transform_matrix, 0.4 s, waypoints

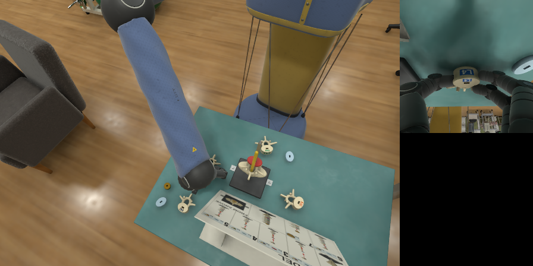R 699 -18 14, -47 -14 -87, 18 -98 6, 38, tips 0 -34 159, 15 31 160, -15 23 160. Base. Camera 927 216 871, -34 -36 -87, -57 81 -11
matrix: 0.863 0.181 -0.471 0.699 0.131 -0.982 -0.137 -0.018 -0.487 0.056 -0.871 0.014; gripper: 0.038; thumb: 0.000 -0.034 0.159; index: 0.015 0.031 0.160; middle: -0.015 0.023 0.160
base: 0.000 0.000 0.000

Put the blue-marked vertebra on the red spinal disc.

matrix: 0.863 0.181 -0.471 0.699 0.132 -0.982 -0.135 -0.018 -0.487 0.055 -0.872 0.047; gripper: 0.023; thumb: 0.000 -0.027 0.157; index: 0.015 0.025 0.158; middle: -0.015 0.015 0.158
